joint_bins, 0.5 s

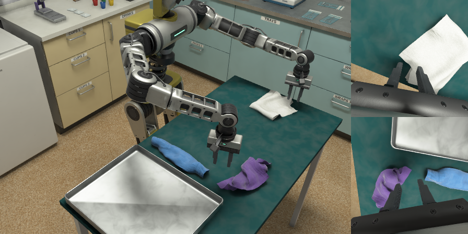R joints 97 47 -113 80 -82 73 -77, 514 -300 120, 0 1 -100, -95 -31 0, 39. L joints 59 35 -50 58 61 -92 -68, 558 318 67, 0 -5 -100, -99 -16 1, 34. Torso joints 478. Base. Camera 881 -1111 1003, -45 64 -62, 81 58 1

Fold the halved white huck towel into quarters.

128 128 128 128 128 128 128 90 132 111 125 111 113 130 172 79 128 128 128 128
